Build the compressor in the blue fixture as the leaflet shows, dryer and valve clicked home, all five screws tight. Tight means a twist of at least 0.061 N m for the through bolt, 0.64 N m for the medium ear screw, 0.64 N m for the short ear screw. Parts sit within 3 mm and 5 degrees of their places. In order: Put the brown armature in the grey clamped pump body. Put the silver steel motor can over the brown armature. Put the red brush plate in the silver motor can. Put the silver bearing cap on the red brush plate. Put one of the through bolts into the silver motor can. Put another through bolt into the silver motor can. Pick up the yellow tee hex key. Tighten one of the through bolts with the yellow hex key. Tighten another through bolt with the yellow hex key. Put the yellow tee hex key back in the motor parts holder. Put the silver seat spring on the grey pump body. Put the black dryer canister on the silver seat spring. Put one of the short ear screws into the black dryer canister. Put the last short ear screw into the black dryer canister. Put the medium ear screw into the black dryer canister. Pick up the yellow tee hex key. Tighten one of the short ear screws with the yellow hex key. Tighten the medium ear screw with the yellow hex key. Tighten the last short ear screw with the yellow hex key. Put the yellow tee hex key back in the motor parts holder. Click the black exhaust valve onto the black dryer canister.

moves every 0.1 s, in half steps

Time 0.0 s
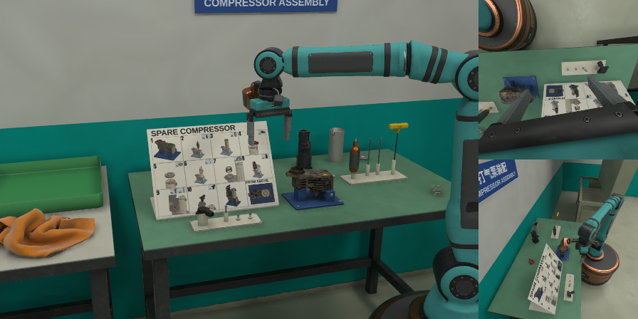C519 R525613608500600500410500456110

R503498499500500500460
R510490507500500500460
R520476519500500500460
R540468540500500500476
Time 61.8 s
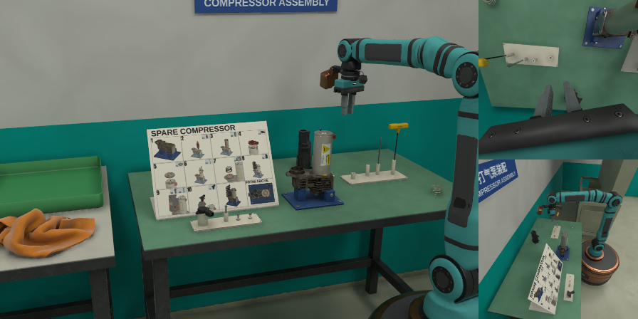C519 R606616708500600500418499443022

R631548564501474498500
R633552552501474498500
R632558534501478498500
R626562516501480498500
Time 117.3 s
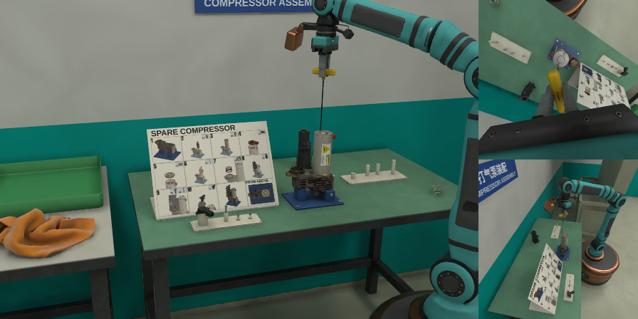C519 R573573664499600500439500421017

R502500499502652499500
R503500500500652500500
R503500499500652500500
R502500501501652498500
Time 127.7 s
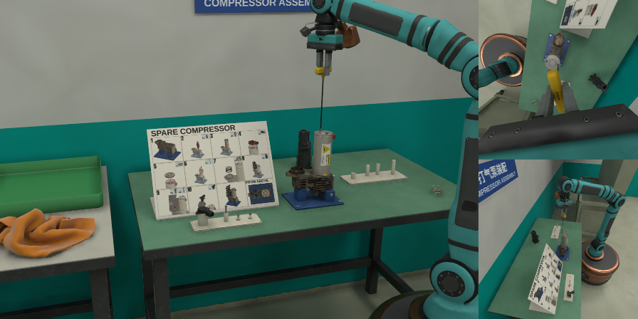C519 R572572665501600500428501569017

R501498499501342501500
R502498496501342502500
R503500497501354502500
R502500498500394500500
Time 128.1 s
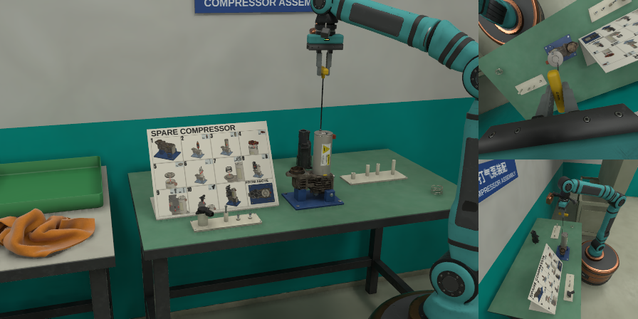C519 R572572664500600501401500485017

hold
hold
hold
hold
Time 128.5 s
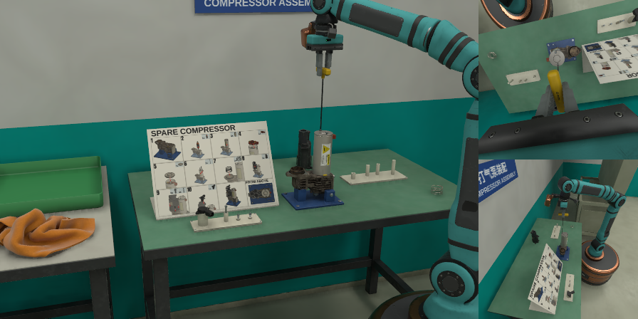C519 R572573664500600501405500468017

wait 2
R503500499
R503504499
R503508499
R503508499
hold
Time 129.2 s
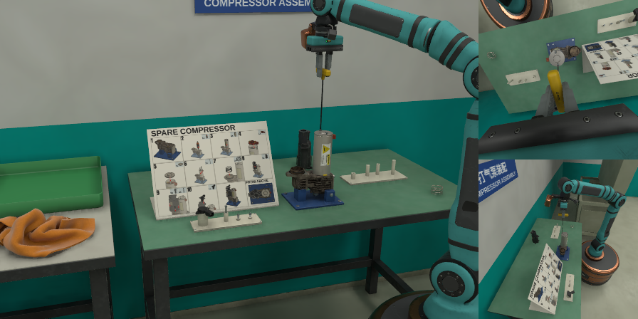C519 R572573664500600501405500468017

hold
R503500499
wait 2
R503500499500530500500
R503500499500560500500
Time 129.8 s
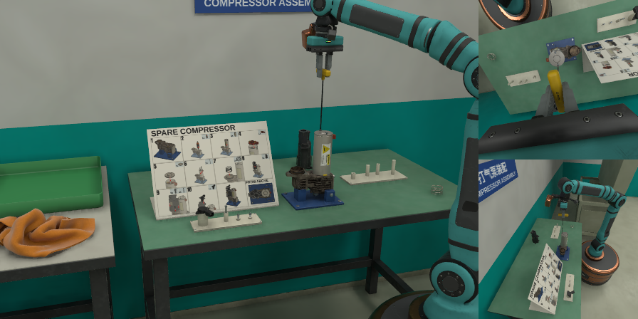C519 R572574664500600501404500473017

R503500499500588500500
R502500498500594500500
R502500498500574500500
hold
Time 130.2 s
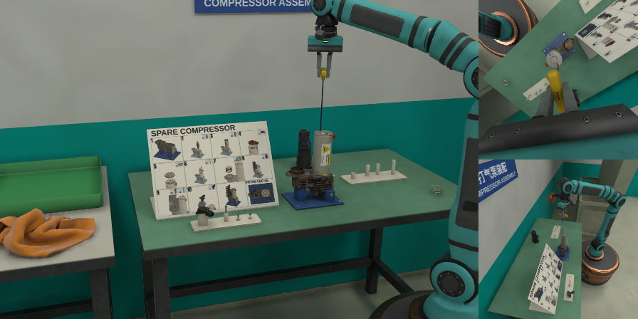C519 R572574664500600501401500514017

hold
hold
hold
hold
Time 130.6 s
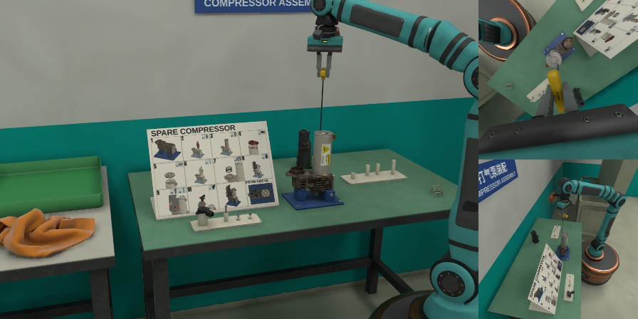C519 R572574664500600501402500522017

R502500500500548500500
R502500500500588500500
R502500499500592500500
R502500499499564498500
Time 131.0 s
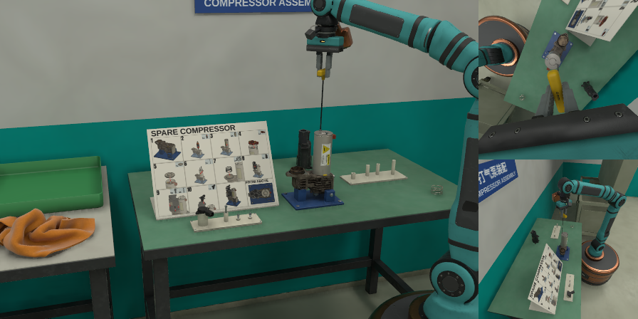C519 R572574664500600501416500554017

hold
hold
hold
hold
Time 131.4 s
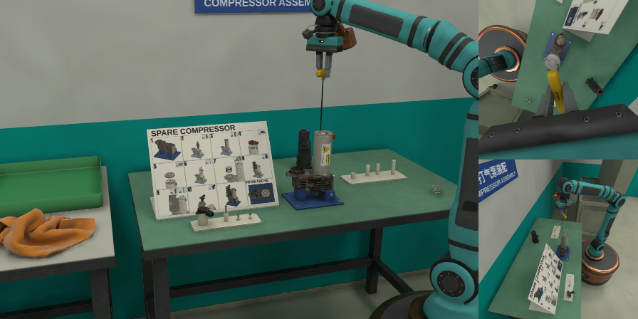C519 R572574665501600500421500561017

R503500500500548500500
R504500499500590500500
R503500500500594500500
hold
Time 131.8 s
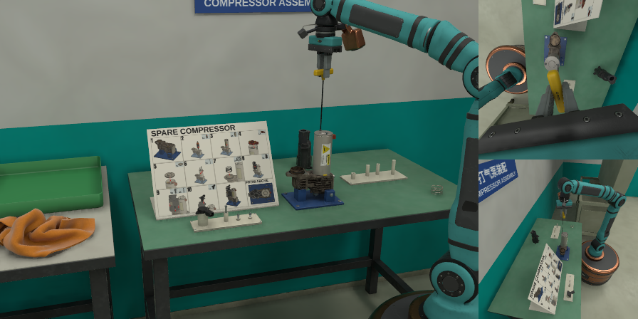C519 R572574665501600500447500585017

R503500499
hold
hold
hold
R503500499500498500500
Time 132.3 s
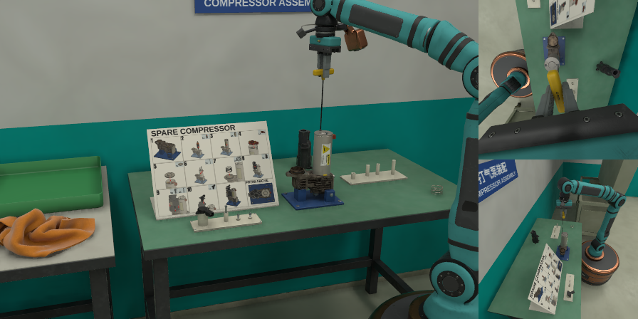C519 R572574665501600500453500588017

R503498499500490500500
hold
hold
R503498499500496500500
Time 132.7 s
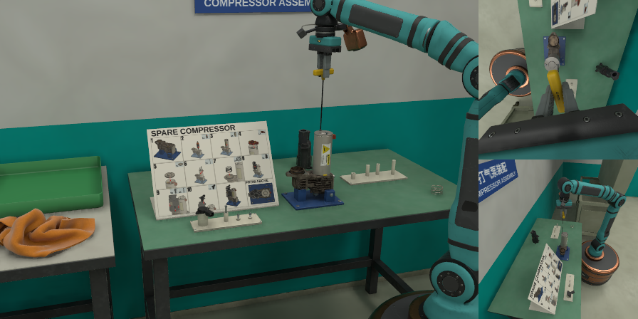C519 R572574665501600500450501586017

hold
hold
hold
R501498498500494500500
R501496498500488500500
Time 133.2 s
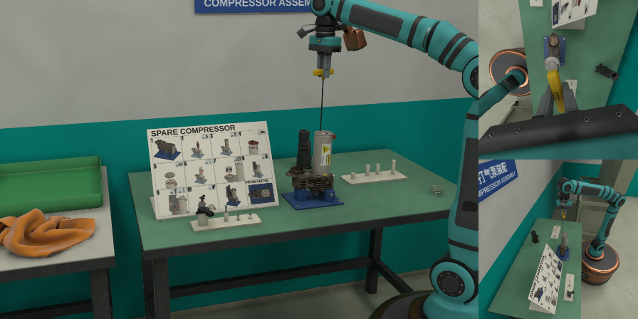C519 R572574665501600500449501586017

R501490498
R504484498
R504484498
hold
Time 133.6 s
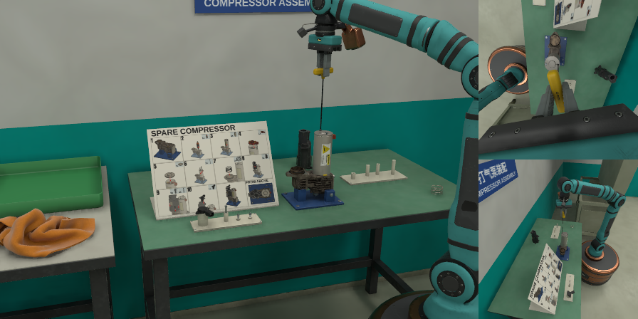C519 R572572665501600500444501583017

hold
hold
R501486498502496501500
R502476497502488501500
